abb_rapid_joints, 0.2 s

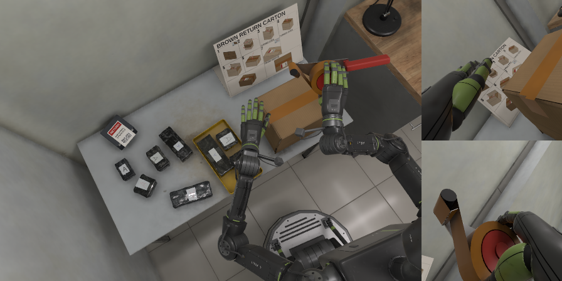R joints 64 10 -53 103 -35 -98 55, 609 -102 480, 77 -36 -53, 47 -23 85, 96, tips 15 -4 125, 21 111 120, 3 113 122, -13 110 120, -28 108 100. L joints 44 33 -32 101 44 -55 9, 609 132 285, 40 -23 -89, -77 44 -46, 29, tips 55 -104 74, 27 -143 97, 4 -153 102, -17 -144 98, -40 -123 85. Torso joints 457. Base. Camera 270 379 1482, 29 -5 -96, -38 -92 -6
T_ROB_R: MoveAbsJ [63.7,9.6,-52.8,102.9,-34.5,-97.6,54.5], vmax, fine, tool0;
T_ROB_R: g_MoveTo 96.0;
T_ROB_R: Set_thumb [14.6,-4.3,124.9];
T_ROB_R: Set_index [20.7,110.6,119.8];
T_ROB_R: Set_middle [3.4,112.5,121.9];
T_ROB_R: Set_ring [-12.9,109.7,120.5];
T_ROB_R: Set_little [-28.4,108.0,99.9];
T_ROB_L: MoveAbsJ [43.6,33.4,-32.1,101.2,44.3,-54.8,8.9], vmax, fine, tool0;
T_ROB_L: g_MoveTo 29.5;
T_ROB_L: Set_thumb [55.3,-103.7,74.1];
T_ROB_L: Set_index [26.6,-143.3,96.6];
T_ROB_L: Set_middle [4.5,-153.0,101.5];
T_ROB_L: Set_ring [-17.2,-144.5,97.7];
T_ROB_L: Set_little [-40.3,-122.8,85.0];
Set_torso [456.7];
Set_base [0.0,0.0,0.0];

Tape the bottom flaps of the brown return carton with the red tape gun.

T_ROB_R: MoveAbsJ [63.9,9.3,-52.9,102.0,-34.6,-97.2,54.6], vmax, fine, tool0;
T_ROB_R: g_MoveTo 85.7;
T_ROB_R: Set_thumb [11.7,24.8,126.9];
T_ROB_R: Set_index [19.5,101.5,122.2];
T_ROB_R: Set_middle [4.5,99.8,123.3];
T_ROB_R: Set_ring [-10.9,100.7,122.4];
T_ROB_R: Set_little [-28.3,108.1,100.0];
T_ROB_L: MoveAbsJ [43.7,33.4,-32.2,100.5,44.7,-54.5,8.4], vmax, fine, tool0;
T_ROB_L: g_MoveTo 29.6;
T_ROB_L: Set_thumb [54.9,-103.8,74.2];
T_ROB_L: Set_index [26.5,-143.2,96.6];
T_ROB_L: Set_middle [4.5,-153.3,102.3];
T_ROB_L: Set_ring [-17.1,-144.3,97.8];
T_ROB_L: Set_little [-40.3,-122.7,85.0];
Set_base [10.7,9.8,0.7];
